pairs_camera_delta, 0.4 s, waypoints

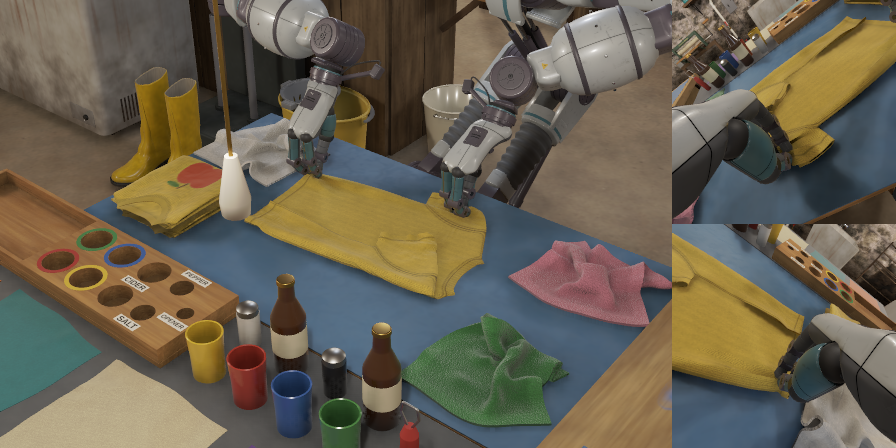R -39 -115 1935, 7 80 59, -64 49 -59, 0, tips 20 56 150, 30 67 154, 6 66 153. L 240 -37 1837, 1 84 54, 65 -41 64, 0, tips 22 -51 150, 29 -69 153, 6 -66 151. Base. Camera 1805, -3 -83 -55

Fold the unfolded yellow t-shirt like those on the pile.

R: position x=+0 y=+1 z=+0 rotation rx=+0.1 ry=+0.0 rz=+0.0 thumb thumb_x=+4 thumb_y=+18 thumb_z=-8 index index_x=-1 index_y=-14 index_z=-7 middle middle_x=+1 middle_y=-5 middle_z=-3 | L: position x=-1 y=+4 z=+0 rotation rx=+0.1 ry=+0.1 rz=-0.2 thumb thumb_x=+2 thumb_y=-18 thumb_z=-7 index index_x=+0 index_y=+15 index_z=-5 middle middle_x=+0 middle_y=+3 middle_z=+0
